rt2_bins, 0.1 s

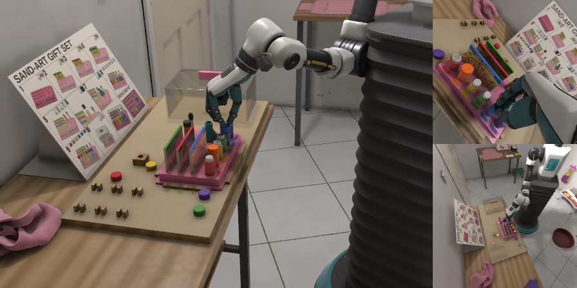R 489 -289 950, 0 0 -100, 77 -64 0, 3, tips 15 36 124, 24 53 126, 6 55 126, -10 40 66, -22 39 60. Base. Camera 1328 567 1541, -60 -64 -48, -71 70 -5

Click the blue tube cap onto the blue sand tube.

0 127 128 124 128 128 128 255 128 129 128 128 128 128 128 127 128 128 128 128 128 128 128 128 128 128
